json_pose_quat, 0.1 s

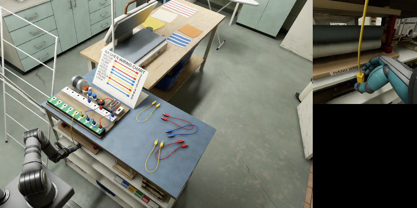R 459 242 650, 48 51 -71, 74 -67 2, 36, tips 13 14 104, 18 65 105, 4 60 104. Base. Camera -72 -602 2156, 62 28 -73, 52 -84 12
{"arm": {"position": [0.459, 0.242, 0.650], "rotation": [0.146, -0.845, -0.377, -0.349], "gripper": 0.036, "thumb": [0.013, 0.014, 0.104], "index": [0.018, 0.065, 0.105], "middle": [0.004, 0.060, 0.104]}, "base": [0.000, 0.000, 0.000]}

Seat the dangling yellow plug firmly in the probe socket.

{"arm": {"position": [0.464, 0.245, 0.646], "rotation": [0.154, -0.843, -0.380, -0.349], "gripper": 0.031, "thumb": [0.013, 0.019, 0.104], "index": [0.018, 0.061, 0.105], "middle": [0.004, 0.060, 0.106]}}
